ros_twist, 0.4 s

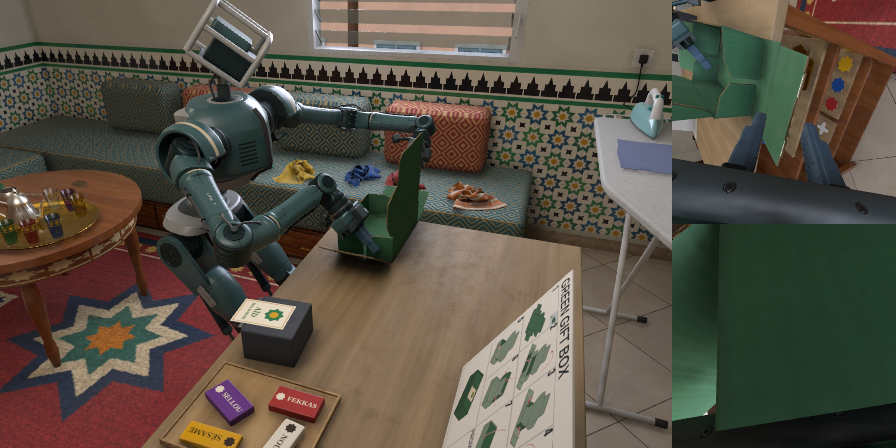R 525 -117 39, 71 -2 -70, 3 100 0, 2. L 504 295 68, -3 -79 -61, 1 61 -79, 37. Base. Camera 893 -1221 725, -35 81 -47, 92 39 -2

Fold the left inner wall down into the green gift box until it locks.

right_twist: {linear: {x: 0.000, y: 0.000, z: 0.000}, angular: {x: 0.00, y: 0.00, z: 0.00}}
right_gripper: {position: 0.000}
left_twist: {linear: {x: -0.011, y: -0.088, z: -0.048}, angular: {x: -0.14, y: 0.00, z: 0.02}}
left_gripper: {position: 0.056}
cmd_vel: {linear: {x: 0.000, y: 0.000}, angular: {z: 0.000}}
